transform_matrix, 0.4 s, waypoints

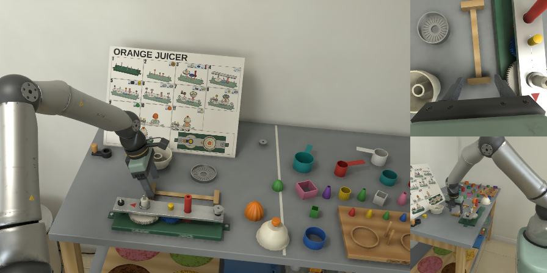R 560 -151 40, 0 -32 -95, -100 0 0, 73. Base. Camera -473 -351 990, 81 4 -59, 9 -99 5
matrix: -0.004 -1.000 0.000 0.560 -0.949 0.004 -0.315 -0.151 0.315 -0.001 -0.949 0.040; gripper: 0.073
base: 0.000 0.000 0.000

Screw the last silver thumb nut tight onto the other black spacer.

matrix: -0.001 -1.000 0.002 0.561 -0.950 0.001 -0.313 -0.150 0.313 -0.003 -0.950 0.017
